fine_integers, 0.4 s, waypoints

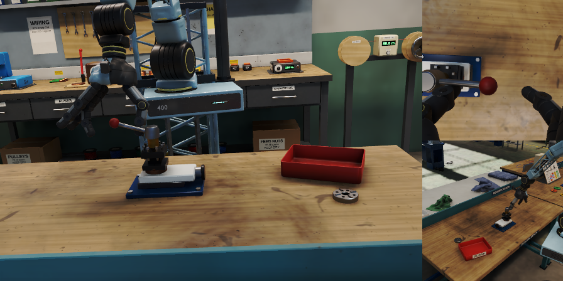R 548 -183 161, 31 -10 -95, -17 -98 5, 101, tips 0 -65 176, 30 122 159, 0 59 178, -30 122 159. Base. Camera 1552 -55 410, -95 11 -29, 14 99 -6
54767,-18315,16140,30172,-2545,4944,10101,0,-6494,17556,3034,12241,15909,0,5936,17797,-3034,12243,15907,0,0,0

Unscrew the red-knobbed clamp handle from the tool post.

62183,-14648,16157,30176,-2697,4906,4848,0,-4044,17465,3034,11581,16462,0,2702,17399,-3034,11582,16461,-96,0,-6
